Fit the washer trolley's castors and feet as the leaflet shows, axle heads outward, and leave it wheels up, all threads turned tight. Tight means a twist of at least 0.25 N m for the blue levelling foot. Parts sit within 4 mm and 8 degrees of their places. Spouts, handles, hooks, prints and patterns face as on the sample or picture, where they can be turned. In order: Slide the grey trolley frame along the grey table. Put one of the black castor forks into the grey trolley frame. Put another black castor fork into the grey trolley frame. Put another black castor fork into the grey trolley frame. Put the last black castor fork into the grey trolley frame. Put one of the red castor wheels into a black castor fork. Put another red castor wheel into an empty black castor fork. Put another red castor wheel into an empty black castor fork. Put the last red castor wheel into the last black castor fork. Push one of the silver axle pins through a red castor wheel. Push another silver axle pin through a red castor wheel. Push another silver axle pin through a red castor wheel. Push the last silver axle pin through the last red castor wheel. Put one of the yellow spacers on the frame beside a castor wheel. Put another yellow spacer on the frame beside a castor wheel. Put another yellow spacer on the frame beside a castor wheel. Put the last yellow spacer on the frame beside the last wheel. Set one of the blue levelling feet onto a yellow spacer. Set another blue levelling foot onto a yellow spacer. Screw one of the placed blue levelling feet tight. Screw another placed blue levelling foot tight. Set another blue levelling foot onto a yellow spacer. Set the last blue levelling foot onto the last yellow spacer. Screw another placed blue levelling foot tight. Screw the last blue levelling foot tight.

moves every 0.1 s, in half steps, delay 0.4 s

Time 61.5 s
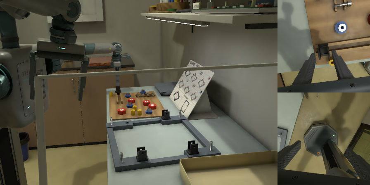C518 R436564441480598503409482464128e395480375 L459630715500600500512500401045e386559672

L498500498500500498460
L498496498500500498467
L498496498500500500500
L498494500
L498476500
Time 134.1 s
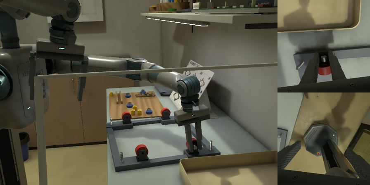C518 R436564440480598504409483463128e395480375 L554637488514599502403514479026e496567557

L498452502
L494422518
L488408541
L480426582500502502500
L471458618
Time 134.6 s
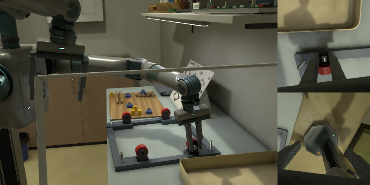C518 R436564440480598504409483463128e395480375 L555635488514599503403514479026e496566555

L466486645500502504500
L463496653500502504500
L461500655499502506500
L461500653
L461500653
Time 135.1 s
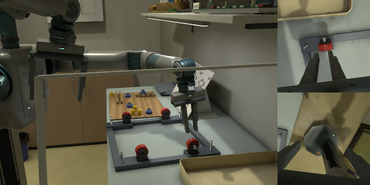C518 R436564440480598504409483463128e395480375 L551621502514599503403514480026e497558569

L461500653502502504500
L461500653499502506500
L463500653499502506500
L463500653500502504500
L462498651502502504500e430494606
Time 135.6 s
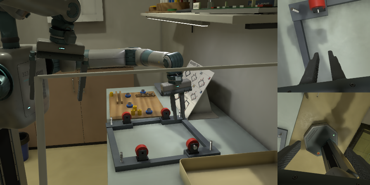C518 R436564440480598504409483464128e395480375 L544621531512599502403512481026e490559602

L462498651502502504500e424492601
L462498651e419492597
L464498651500502504500
L464498649500502504500
L464498649500502504500
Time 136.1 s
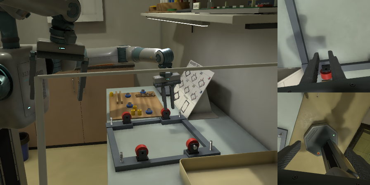C518 R436564440480598504409482464128e395480375 L535621568509600501402509482026e476560629

L464498649
L462498651502502504500
L462498649
L462498649502502504500
L464496649e426490541
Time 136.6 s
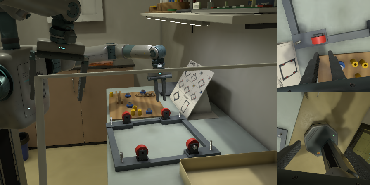C518 R436564440480598504409483464128e395481375 L528621597507600501402507484026e457559649

L464496651500502502500
L464496649500502502500
L462498649500502504500
L464498649502502504500
L464498649
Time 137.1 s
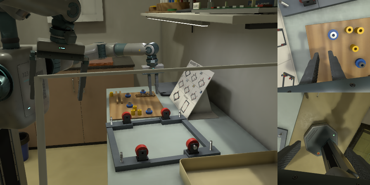C518 R436564441480598504409482464128e395481375 L520621630504600501401504485026e438558661

L464498649502502502500
L462502647
L462512643502502502500
L469540620
L478566588
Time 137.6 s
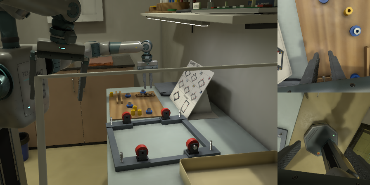C518 R436564441480598503409482464128e395480375 L512621663502600500401502487026e426557666

L487574551
L494562524502500500500
L497536506
hold
hold
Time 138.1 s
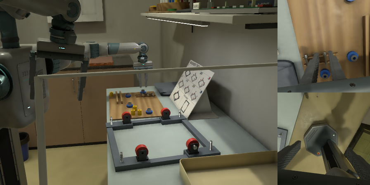C518 R436564441480598503409483464128e395480375 L505629693500600499401500488026e423558667

hold
hold
hold
hold
L499496494
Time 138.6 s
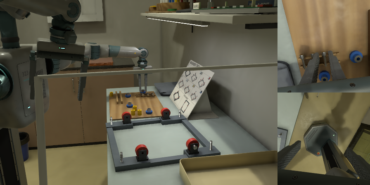C518 R436564440480598503409482464128e395480375 L504636695500600500401500488026e424559667

L499496492
hold
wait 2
L498518500
L498538500
L496550498
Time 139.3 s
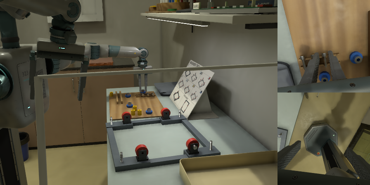C518 R436564441480598503409482464128e395480375 L504636694500600500401500488026e424559667

L498546498
L496528498
L498512498500500500474
hold
hold
hold
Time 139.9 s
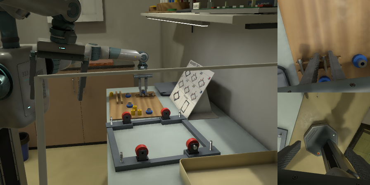C518 R436564441480598503409482464128e395480375 L504644694500600500401500488026e425561666

L498494500
L498474498
L498448496
L498412484
L497390464
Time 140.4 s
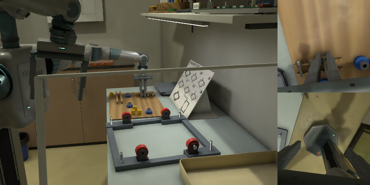C518 R436564441480598503409482464128e395480375 L504645694500600500401500488014e426561666

L497390427
L496408391
L495442363
L496468347500498500500
L495488339
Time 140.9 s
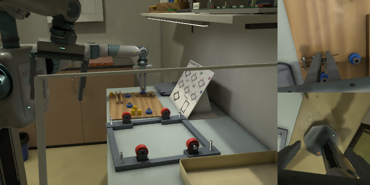C518 R436564441480598503409482464128e395480375 L504634692500600500401500488014e423559667

L495496337
Re500500500 L496500335496498502500e531500491
L496500335e544500486
L498498333e554500481
L496500335498498500500e562502478
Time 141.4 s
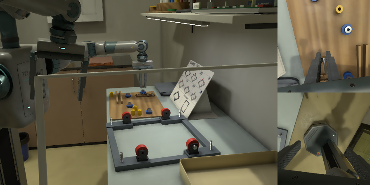C518 R436564441480598503409482464128e395480375 L504621661501600502401501487014e419557668

L496500335
L495500337
L496498335498498502500
L495498337
L495498337
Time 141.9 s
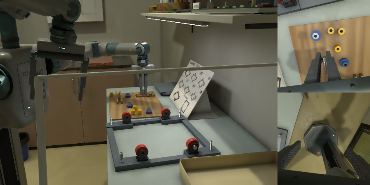C518 R436564441480598503409482464128e395480375 L504621629500600501401500486014e428557665

L495498339500498500500e605502430
L495498337
L495498339
L495498339
L495498339498498500500
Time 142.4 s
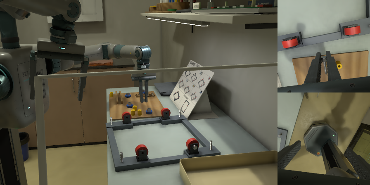C518 R436564441480598503409482464128e395480375 L504621591500600501401500484014e447558656

L495498339
L495498339e590502372
L495498339e583496367
L495498339
L497498341498498500500
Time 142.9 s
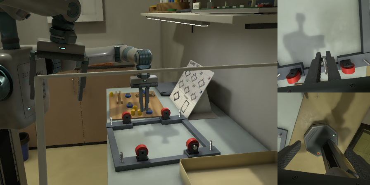C518 R436564440480598503409482464128e395481375 L504621559500600501401500483014e470559636

L497496341
L497496341
L495498341500498498500
L495498341
L497498341498498498500
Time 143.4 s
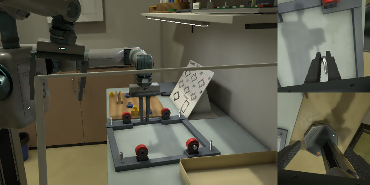C518 R436564440480598503409482464128e395480375 L504621521499600501402499482014e489559607

L497502341498498498500
L496512349
L497544381
L498574419
L500584462
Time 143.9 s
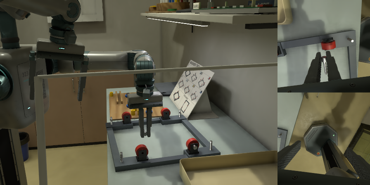C518 R436564440480598503409482463128e395480375 L504621485499600501402499481014e497559572

L501570490
L502540502
L500518504
hold
hold
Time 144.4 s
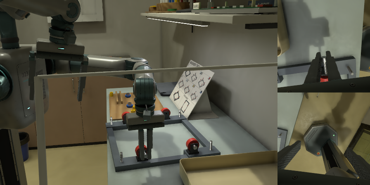C518 R436564440480598504409483463128e395480375 L504633464500600501402500480014e495565548

hold
hold
hold
L497498506
L499498508
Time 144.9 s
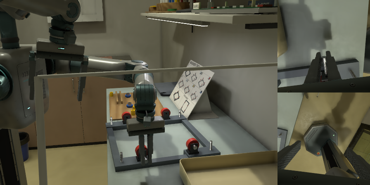C518 R436564440480598504409483463128e395480375 L504637464500600501402500480014e495568548

hold
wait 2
L498498504
L495498508500498500500
L495498514500496500500
L494498518
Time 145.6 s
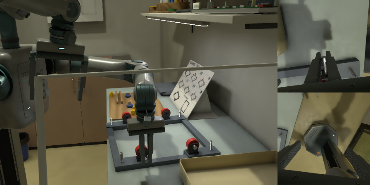C518 R436564440480598504409483463128e395480375 L504637465500600501402500480014e495568549

L494498520
L494498522
L493498527
L491500535
L490500541
L490500543
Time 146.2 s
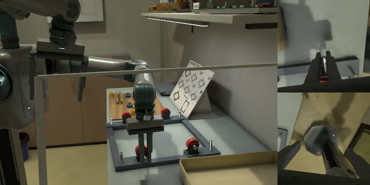C518 R436564440480598504409483463128e395480375 L503637467500600500402500478014e495568552

L490500543
L490500539
L490500537
L493500527
L494500520
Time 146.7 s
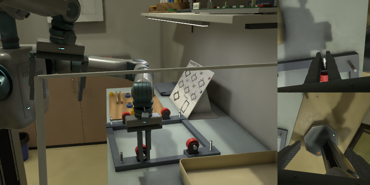C518 R436564440480598504409483464128e395480375 L503637472500600499402500479014e496569558

hold
hold
hold
L497498508
L498498504504498500512
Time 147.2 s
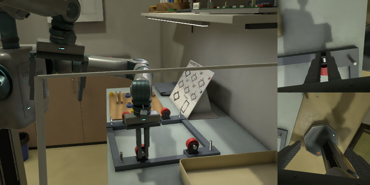C518 R436564440480598504409483463128e395480375 L501637477500600499402500479014e496569563

hold
hold
hold
hold
L500498500
L500494498
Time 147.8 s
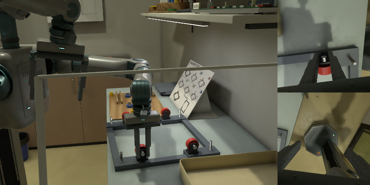C518 R436564440480598504409483463128e395480375 L501637477500600500402500478026e496569562

L500476498
L500452502
L500422518500492500500
L502408544500484500500
L504426589500466500500
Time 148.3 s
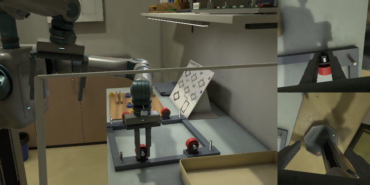C518 R436564440480598504409483463128e395480375 L501637477500600501402500478026e496568561

L506458627500452500500
L508486653500440500500
L509496660500436500500e476500650
L507500661500436502500e465500653
L507500659500436502500e456498650
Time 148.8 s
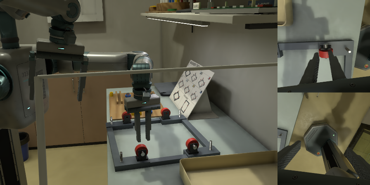C518 R436564440480598504409483463128e395480375 L502622486500600501406500466026e497560567

L507500659502438502500
L509496660502438500500
L509498660502438500500
L507500659502436500500
L509498660502436500500
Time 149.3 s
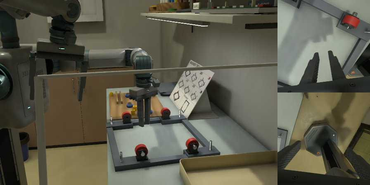C518 R436564440480598504409482464128e395480375 L504621517500600500429500430026e491560601

L507498657502436500500
L509498658502438500500e408492606
L507498657502438500500e407488596
L509498658500438500500
L507498657500438500500
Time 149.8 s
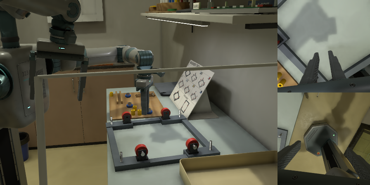C518 R436564440480598504409483464128e395480375 L505621551500600500469500405026e475560630

L509498658502436500500
L509498658502436500500
L509498658502436500500
L507498657502438498500
L507498657502438498500
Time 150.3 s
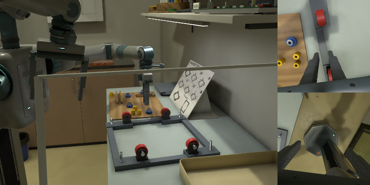C518 R436564440480598504409482464128e395480375 L508621589499600499521499402026e453558651

L507498657502438498500
L509496658502436500500
L509496656502438500500
L509496656502438500500
L507498655502438498500
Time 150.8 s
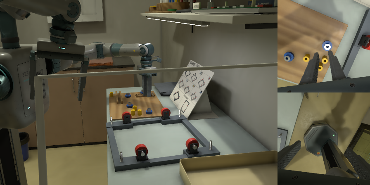C518 R436564441480598504409482464128e395480375 L509621624500600499564500423026e435558662

L507498657502436498500e496494504
L509498658504436498500e508496499
L511502656504438500500e525496490
L510512650504440500500
L508538625502450498500
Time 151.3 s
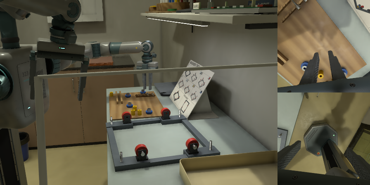C518 R436564441480598504409482464128e395480375 L511621655499600499590500457026e427558666

L507564595502460498500
L503574555
L502564526504488500500
L501538506
L500516498
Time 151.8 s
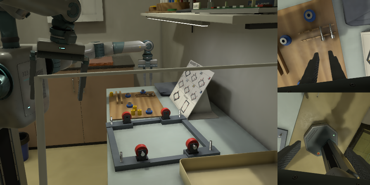C518 R436564441480598504409482464128e395480375 L513625691500600498600500504026e432557664

hold
hold
hold
hold
hold
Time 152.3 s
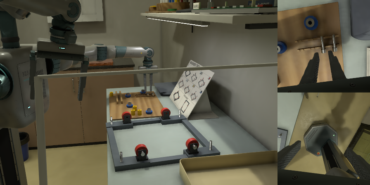C518 R436564441480598503409482464128e395480375 L513636696499600500599501513026e436561662

L498496496
L499496494
hold
L496496496
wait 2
L498496498
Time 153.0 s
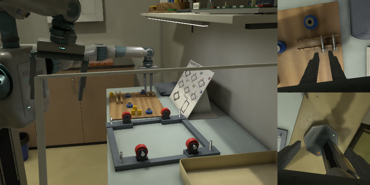C518 R436564441480598503409482464128e395480375 L513636696500600500599500512026e435561662

L498500498
L498518498
L498538498
L498548498
L498546498
L498528498
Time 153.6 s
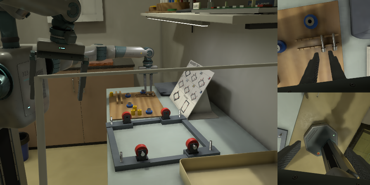C518 R436564441480598503409482464128e395480375 L513636695500600500599500512026e435561662

L496512498500500498474
L496500498
hold
hold
L498492498
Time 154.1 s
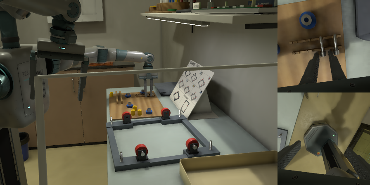C518 R436564441480598503409482464128e395480375 L513645695499600500599501512026e437564661

L498474498500500500500
L498446496500504500500
L500414482500518500500
L503396464500534500500
L508414440500558500500
L511446423500574500500
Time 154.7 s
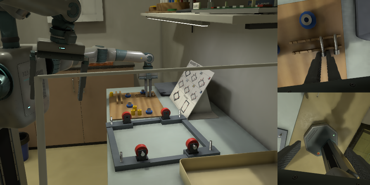C518 R436564441480598503409482464128e395480375 L513645695500600500599500512014e436563662

L512480413500586502500
L513492409500590500500
L513498409498590500500
L513496409498590500500e510496497
L513496409498590500500e517496494
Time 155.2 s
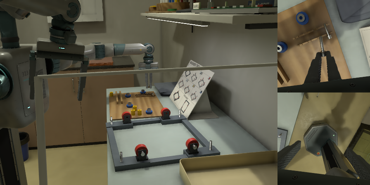C518 R436564440480598503409482464128e395480375 L515628687500600500598500482014e433559663

L513496409498590500500e519496492
L513498409498590500500
L512498411500590500500
L512498411500590500500
L512496411500590500500
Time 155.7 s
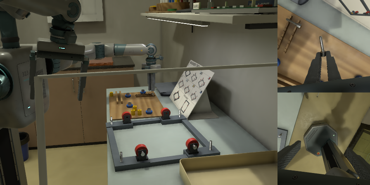C518 R436564441480598503409482464128e395480375 L518627667500600500565500424014e433558663

L513496409498590500500
L513496409498590500500
L513498409500590500500
L513498409500590500500
L512496411500590500500e545496474
